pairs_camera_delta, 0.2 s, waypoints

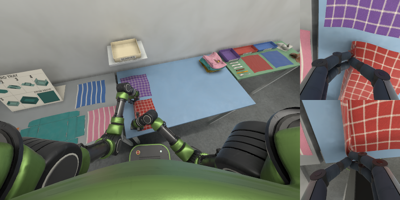R -96 217 801, -12 50 86, 98 -9 19, 0, tips 0 -5 142, 12 6 145, -12 6 145. L -145 13 912, -17 47 87, 93 -21 30, 0, tips 0 5 142, 12 -6 145, -12 -6 145. Base. Camera 1634, 0 -48 -88

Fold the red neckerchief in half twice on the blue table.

R: position x=+20 y=-5 z=+0 rotation rx=-0.6 ry=-2.6 rz=+1.4 thumb thumb_x=+0 thumb_y=+8 thumb_z=-3 index index_x=+0 index_y=-8 index_z=-3 middle middle_x=+0 middle_y=-8 middle_z=-3 | L: position x=+20 y=-5 z=+0 rotation rx=-0.1 ry=-2.6 rz=+1.4 thumb thumb_x=+0 thumb_y=-15 thumb_z=-8 index index_x=+0 index_y=+13 index_z=-6 middle middle_x=+0 middle_y=+13 middle_z=-7 | base forward=+0 left=+0 turn_left=+0.0
